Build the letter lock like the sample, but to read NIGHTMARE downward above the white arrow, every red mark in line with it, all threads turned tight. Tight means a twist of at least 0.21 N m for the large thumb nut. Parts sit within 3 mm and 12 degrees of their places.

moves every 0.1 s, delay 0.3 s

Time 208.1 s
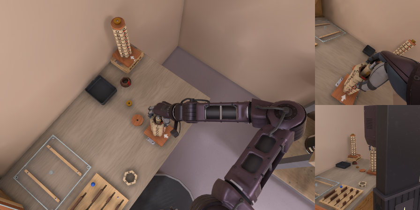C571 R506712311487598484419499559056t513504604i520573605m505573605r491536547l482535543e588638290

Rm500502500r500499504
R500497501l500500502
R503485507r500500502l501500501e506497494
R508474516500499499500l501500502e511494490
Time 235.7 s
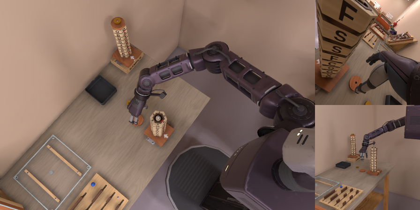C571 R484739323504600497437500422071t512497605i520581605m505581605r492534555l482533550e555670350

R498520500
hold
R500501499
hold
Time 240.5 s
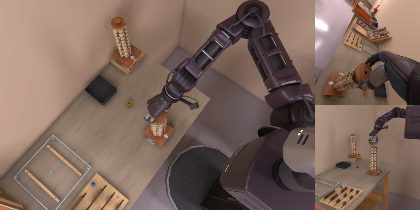C571 R506695310500600500415500447052t513507605i520571606m505572605r491535547l482535543e574634366

R500509498
hold
hold
hold
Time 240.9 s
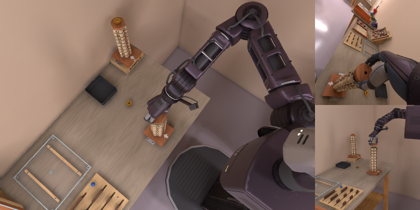C571 R506698310499600499415498447052t513507605i520571606m505572605r491535547l482535543e574637366

R500506499
R500512499
R500511499
hold
hold
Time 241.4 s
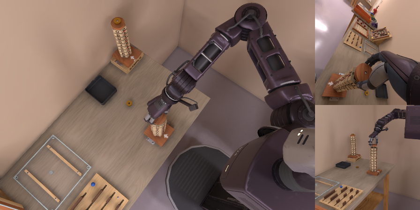C571 R506700310499600499415498447052t513507605i520571606m505572605r491535547l482535543e574639366

hold
Rt501506500i499497500m500497500
Rt501500500i500500501m500499500
R500501499t500498500i500502500m500502500
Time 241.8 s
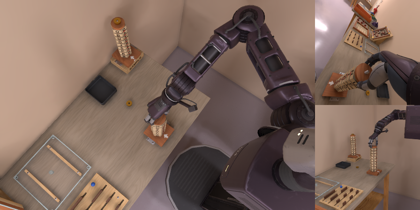C571 R506702310499600499415498447052t513507605i520571606m505572605r491535547l482535543e574639366

Rt500496500i500504500m500504500
Rt499493500i500508499m500507500r500500501l500500501
Rt499495500i500506500r500499505l500498504
Rr500499504l500499503
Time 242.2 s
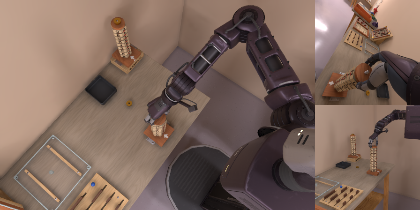C571 R506702310499600499415498447057t513504605i520573606m505574606r491535547l482535543e574640366

Ri500501500m500501500l501498503
R497494501500501500500r500500502l501499504
R494484505501503499500
R486486513501507499500r500500502
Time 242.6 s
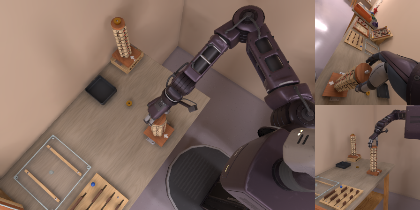C571 R506702310499600499415498447067t512499605i520579606m505579606r491534551l482533546e574640366

R476502523501511499500r500500502e493497498
R469520530500515499500t500512500i500489500m500489500r500500502l500500501
R467528533500516500500r500500502
R468532532500517500500t500510500i500490500m500490500
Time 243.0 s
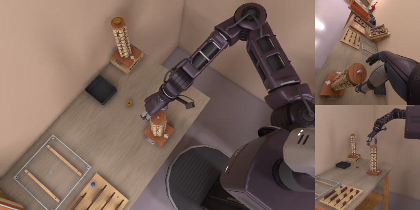C571 R501699316500600500411500455068t512499605i520579606m505580606r492534554l482532549e572637366

R469533531501517501500t500503500i499500500m500498500
R471535529501517501500t500502500i500498500m500498500
R472536527501517501500t500503499i500498499m500497499
R473539525501517500500t500501500i500498500m500498500e481526487
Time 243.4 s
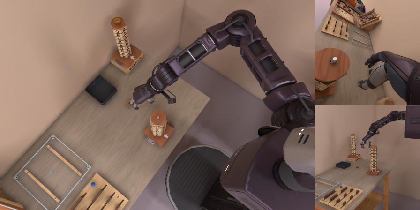C571 R488711329501600499403500476045t512511605i520568606m505568606r492534555l482532550e567644363

R474542523501518500500e480529484
R477546519501519501500e480533481
R481548515501519501500
R485550511501518501500
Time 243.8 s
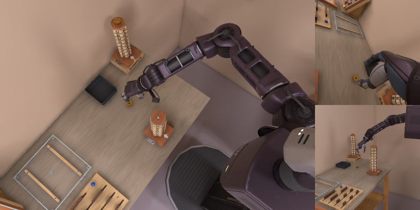C571 R478726339501600500400501499042t512512604i520567606m505566606r492534556l482532550e559655358

R488549507500517500500
R491544503500514500500
R495537500501509501500
R498526499501505501500
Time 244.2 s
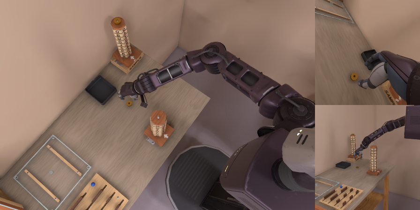C571 R471745345500600499403501523042t512512605i520567606m505566606r492534556l482532550e552669349

R500513499
hold
hold
hold
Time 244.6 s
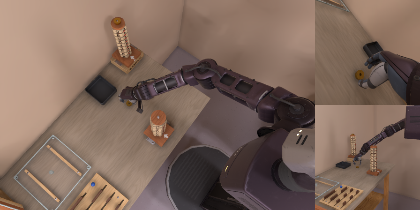C571 R470756345500600499405500531042t512512605i520567606m505566606r492534556l482532550e549677342

R499509499
R498518499t500505500i500495500m500495500
R499519498
R499513499i500495500
R500507499t500504499i500497499m500497499
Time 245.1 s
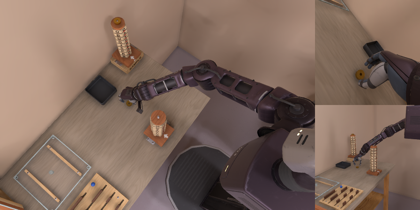C571 R470758345500600500405500531042t512512605i520567606m505566606r492534556l482532550e548679339

Rt500501500i500499500m500499500
hold
Rt500504500i500495500m500495500
Ri500494500
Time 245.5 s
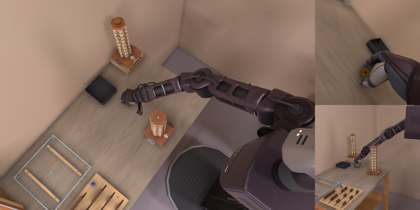C571 R469763345500600500405500531030t512518604i520561605m505561605r492534556l482532550e547681335

Rt500505500i500494500m500494500
Rt500499500m500500499
Rt500505499i500498499m500498499
Rt501511497i499497498m500496498r500500498l500501498
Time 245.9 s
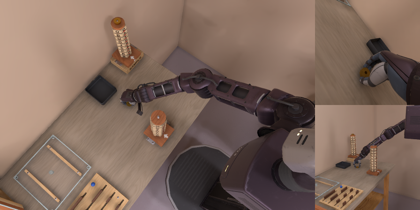C571 R469763345500600500405500531025t512519605i520556606m505557606r492534556l482532550e547681335

R501497499t501510498i499497499l501500498
R501484498m500495499r500500497l501500498e504489514
R501469498500498500500i500496499l501500498e508479525
R504455497500493500500r500500498e513470534
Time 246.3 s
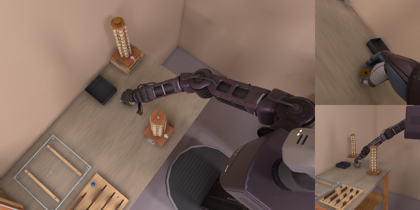C571 R469763345500600500405500531023t513521604i520556605m505557605r492534554l482533549e547681336

R508449495500487500500t501509498i499495499r500500498l500500498e516465536
R511449493500483500500t501511498m500494498r500500498l500500498
R513452491500480500500t501512497i499495499r500500498
R514455488500480499500r500500498l500501498
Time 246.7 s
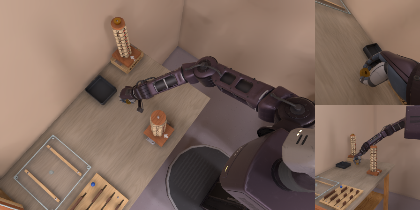C571 R470748345500600500403500523023t512521604i520555605m505557606r492534552l483533547e551671347

R515455486500480499500r500500498
R516456484500480499500r500501498e514462517
R518457483500480500500e512465514
R519458482499480500500
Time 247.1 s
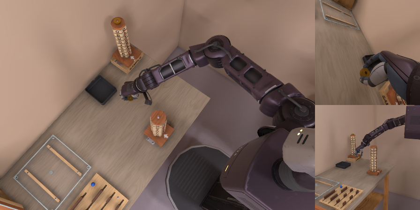C571 R476730341500600500400500498022t513521604i520555605m506557606r492534549l482534544e558657357

R519460480499480500500
R520461478499479500500
R521462476500479499500m499493497r500501499l500501499
R524464474500480499500
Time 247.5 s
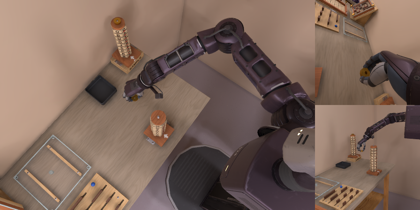C571 R483714335500600500404500471022t513521604i520555605m506557606r492535548l482534544e563644362

R525466473500480500500
R526470472500480500500e512487504
R527473471500480500500e510488503
R527480471499481499500e508490502
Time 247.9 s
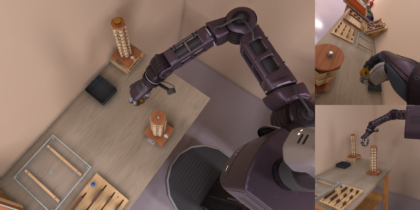C571 R492700325500600500415500447022t513521604i520555605m505556605r492535547l482535543e569638364

R525487473499483499500
R520499478499486499500
R514507483500490500500
R508509490t501510498m500495499r499501500
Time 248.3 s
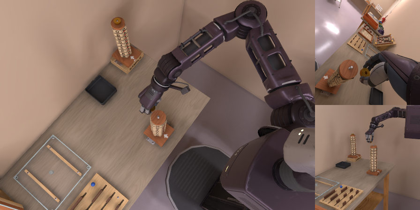C571 R502692315500600500431500428022t513521604i520555605m505556605r492535547l482535543e572634365

R503504495500498500500t501508499i500496499m500496499
hold
Rt501508498
hold
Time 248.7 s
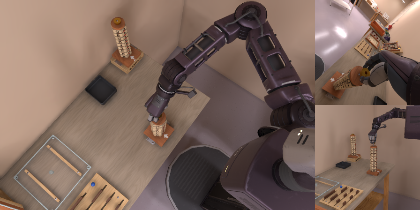C571 R506694311500600500438500422023t513521604i520555605m505557605r491536547l482535543e572635365

R500501498
R500502498499500501500
R500505498499500502500
R500507498
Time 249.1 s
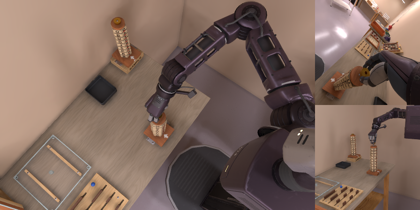C571 R506694311500600500438500421023t513521604i520555605m505557606r491536547l482535543e572635365

R501507498
hold
R500501499
hold
